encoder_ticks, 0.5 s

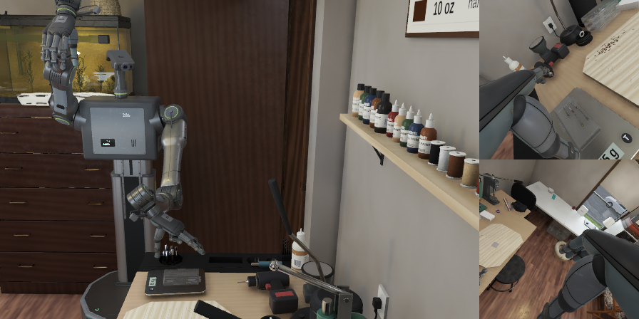R joints 121 10 36 14 -116 24, 711 4 810, 0 0 -100, 100 0 0, 114, tips 18 -13 147, 25 124 148, 5 125 149, -15 125 145, -33 123 122. L joints 42 6 78 -34 -110 73, 738 337 122, 3 6 -100, -19 -98 -6, 114, tips 17 5 148, 32 -171 115, 5 -169 133, -12 -45 69, -25 -45 65. Torso joints 755. Camera 2211 570 902, -96 1 -27, 0 100 1
3429,2163,2455,2208,723,2322,114,18,-13,147,25,124,148,5,125,149,-15,125,145,-33,123,122,2520,2119,2932,1664,800,2878,114,17,5,148,32,-171,115,5,-169,133,-12,-45,69,-25,-45,65,755

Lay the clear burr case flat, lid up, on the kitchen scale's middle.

3429,2163,2452,2208,725,2322,114,18,-13,147,25,124,148,5,125,149,-15,125,145,-33,123,122,2426,2025,3128,1404,888,2665,114,18,4,148,32,-171,115,5,-169,133,-12,-45,70,-25,-45,65,755
